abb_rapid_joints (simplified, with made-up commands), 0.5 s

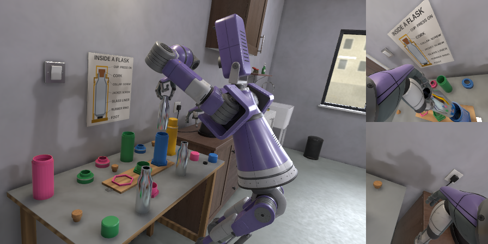R joints 137 81 -123 125 -131 65 -103, 468 -351 173, 1 -1 -100, 93 -36 1, 85, tips 14 -3 124, 24 96 126, 7 97 125, -10 40 66. L joints 149 25 -93 116 90 -107 118, 435 52 385, 0 1 -100, -84 -54 0, 28, tips 15 -25 124, 24 -68 125, 6 -69 125, -10 -43 56. Torso joints 432. Base. Camera -246 1052 571, 47 -85 -24, -85 -51 13
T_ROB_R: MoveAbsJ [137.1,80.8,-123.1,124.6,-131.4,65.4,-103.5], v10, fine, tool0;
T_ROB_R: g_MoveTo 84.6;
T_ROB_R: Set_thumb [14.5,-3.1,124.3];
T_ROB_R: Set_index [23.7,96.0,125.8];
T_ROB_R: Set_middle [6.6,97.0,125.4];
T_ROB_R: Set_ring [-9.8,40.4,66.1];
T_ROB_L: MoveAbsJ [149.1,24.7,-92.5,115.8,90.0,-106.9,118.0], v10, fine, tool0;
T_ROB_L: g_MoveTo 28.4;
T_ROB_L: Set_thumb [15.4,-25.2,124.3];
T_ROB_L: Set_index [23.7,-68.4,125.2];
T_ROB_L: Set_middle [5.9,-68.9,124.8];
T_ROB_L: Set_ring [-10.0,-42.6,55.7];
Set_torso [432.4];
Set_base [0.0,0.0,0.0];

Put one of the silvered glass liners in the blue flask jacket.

T_ROB_R: MoveAbsJ [137.1,80.9,-123.1,124.6,-131.4,65.4,-103.5], v10, fine, tool0;
T_ROB_R: Set_thumb [14.5,-3.0,124.3];
T_ROB_R: Set_index [24.2,95.4,125.7];
T_ROB_R: Set_middle [6.6,97.1,125.4];
T_ROB_R: Set_ring [-9.8,40.2,65.7];
T_ROB_L: MoveAbsJ [147.3,23.9,-92.7,117.0,88.3,-105.0,118.3], v40, fine, tool0;
T_ROB_L: g_MoveTo 14.0;
T_ROB_L: Set_thumb [16.4,-40.6,120.3];
T_ROB_L: Set_index [22.7,-61.3,123.4];
T_ROB_L: Set_middle [5.5,-60.9,122.4];
T_ROB_L: Set_ring [-9.9,-42.2,56.3];
